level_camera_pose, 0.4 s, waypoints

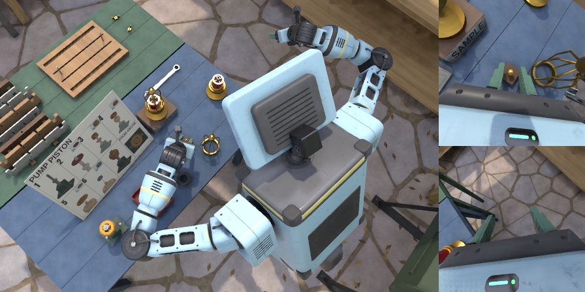R 336 1218 915, -22 78 58, 94 0 35, 76. L -47 1346 480, 20 77 61, 95 0 -31, 31. Base. Camera 1407, 6 95 32, 100 -7 0
R584804479478578558594500535076 L488836370520577561595500469031 B500500500

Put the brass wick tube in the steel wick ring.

L488837370520576561595500469031
